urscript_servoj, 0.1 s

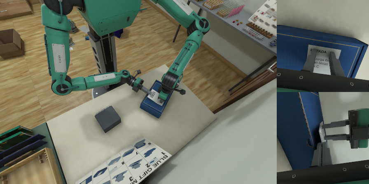R joints 21 28 -80 105 -57 -53 3, 493 8 890, 91 38 -18, 17 6 98, 0. L joints 71 20 -99 87 68 -74 94, 581 49 887, 6 2 -100, 37 -93 0, 30. Torso joints 772. Base. Camera 749 -364 1613, -36 37 -86, 61 79 9
servoj([0.3707, 0.4895, -1.3891, 1.8351, -1.0006, -0.9224, 0.0474]) # right
rq_move(255) # right
servoj([1.2394, 0.3570, -1.7299, 1.5173, 1.1953, -1.2914, 1.6320]) # left
rq_move(185) # left
set_torso([0.772])
set_base([0.000, 0.000, 0.0000])

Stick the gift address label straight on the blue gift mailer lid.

servoj([0.3710, 0.4920, -1.3887, 1.8420, -0.9957, -0.9244, 0.0423]) # right
rq_move(222) # right
servoj([1.2338, 0.3557, -1.7333, 1.5118, 1.1897, -1.2842, 1.6311]) # left
set_base([0.000, 0.000, -0.0001])
